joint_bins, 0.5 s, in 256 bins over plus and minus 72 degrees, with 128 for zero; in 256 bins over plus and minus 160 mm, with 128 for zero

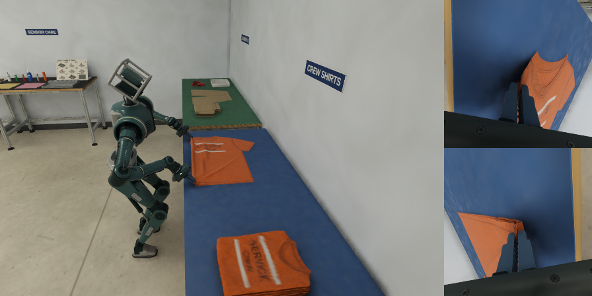R joints -15 74 -17 134 -164 53 -26, 403 -319 826, 71 0 -71, -71 -1 -71, 3. L joints -14 64 -14 135 -164 60 -35, 404 303 826, 71 0 -71, 71 -2 71, 4. Torso joints 355. Base. Camera 397 -1622 1756, 12 87 -47, 99 -13 1

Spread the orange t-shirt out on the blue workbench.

156 124 121 123 159 144 108 2 155 126 121 123 154 146 116 3 128 128 128 128
